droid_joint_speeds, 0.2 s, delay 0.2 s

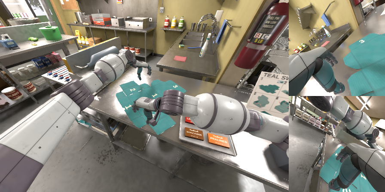R joints 82 46 -73 131 40 -62 41, 573 16 69, 13 12 -99, 71 69 17, 82, tips 22 7 153, 30 109 155, 6 110 154. L joints 97 13 -63 43 87 -52 -36, 1008 0 68, 10 -13 -99, -60 78 -17, 81, tips 21 -9 154, 30 -111 155, 6 -109 154. Torso joints 473. Base. Head 0 42. Camera 203 1 551, 74 0 -67, 0 -100 0

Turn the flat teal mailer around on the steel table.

[-0.17, -0.09, -0.06, -0.13, -0.22, 0.10, -0.01, 0.31, 0.000, 0.000, 0.000, 0.000, 0.000, 0.000, 0.000, 0.000, 0.000, -0.13, 0.03, 0.05, -0.01, 0.00, 0.06, -0.12, 0.31, 0.000, 0.000, 0.000, 0.000, 0.000, 0.000, 0.000, 0.000, 0.000, 0.000, 0.000, 0.000, 0.00, 0.00, 0.00]
